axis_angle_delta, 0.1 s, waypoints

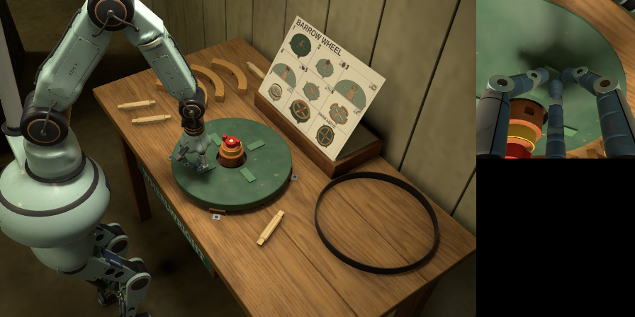R 336 -151 82, 0 1 -100, 1 100 1, 10, tips 0 -18 147, 15 8 147, -3 2 146. Base. Camera -123 -1095 1207, 37 58 -73, 84 -54 0

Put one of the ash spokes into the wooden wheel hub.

position: 0.0 0.0 0.0; rotation: -0.92 -0.37 -0.16 0.3; gripper: 0.2; thumb: 0.0 0.6 0.0; index: -0.5 -0.3 0.0; middle: 0.0 0.0 0.0
base: 0.0 0.0 0.0
